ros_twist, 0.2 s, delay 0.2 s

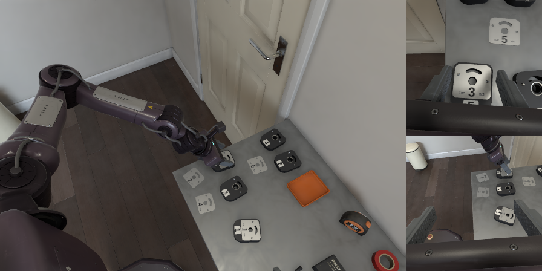R 378 -94 289, -1 87 -50, 100 0 -2, 110. L 537 290 52, 59 -6 -81, -11 -99 0, 63. Camera 313 -88 865, 20 50 -84, 90 -44 -5

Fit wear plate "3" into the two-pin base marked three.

right_twist: {linear: {x: 0.000, y: 0.000, z: 0.000}, angular: {x: 0.00, y: 0.00, z: 0.00}}
right_gripper: {position: 0.110}
left_twist: {linear: {x: 0.000, y: 0.001, z: -0.010}, angular: {x: 0.00, y: 0.00, z: 0.00}}
left_gripper: {position: 0.063}
